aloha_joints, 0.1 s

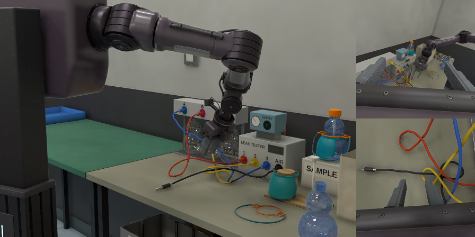R joints 60 69 -83 94 -50 10 41, 485 -278 117, 17 46 -87, 95 -32 2, 34. L joints 29 67 -17 108 -42 48 -109, 493 158 478, 15 -99 -7, -98 -16 13, 110. Torso joints 811. Base. Camera -958 -907 522, 87 45 -18, 46 -89 0
[0.512, 1.174, -0.297, 1.889, -0.739, 0.829, -1.899, 1.00, 1.056, 1.203, -1.454, 1.642, -0.868, 0.172, 0.708, 0.31, 0.811, 0.000, 0.000, 0.000]

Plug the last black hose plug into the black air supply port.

[0.511, 1.175, -0.297, 1.889, -0.738, 0.830, -1.899, 1.00, 1.077, 1.163, -1.475, 1.618, -0.924, 0.205, 0.571, 0.31, 0.811, 0.000, 0.000, 0.000]
